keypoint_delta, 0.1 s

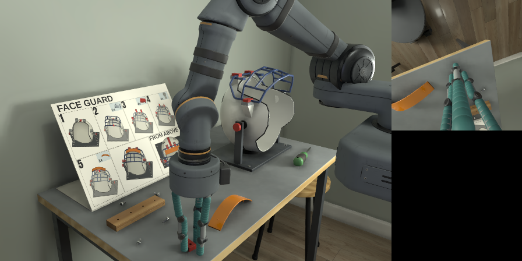R -4 454 595, -1 100 0, -33 0 -94, 24. Camera 472, 0 31 95, 100 0 0

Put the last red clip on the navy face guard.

R500494500498501496502501505
